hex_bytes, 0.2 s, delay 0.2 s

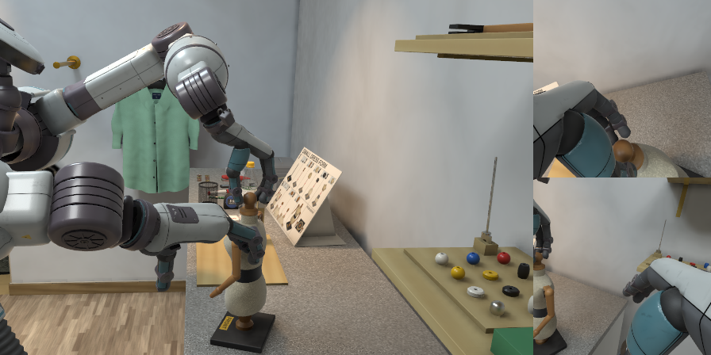R -77 336 723, 12 85 51, 90 -31 29, 119, tips 21 -14 152, 30 130 154, 6 130 155. L -21 319 1056, 0 100 -1, -80 -1 -60, 36, tips 21 -30 153, 34 -86 155, 9 -87 155. Base. Camera 660, 1 25 97, 100 -5 0

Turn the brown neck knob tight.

8008008008008008000008008008008008008008008008008008098017FE80237FBB28027CC80080082A801800832805800800800
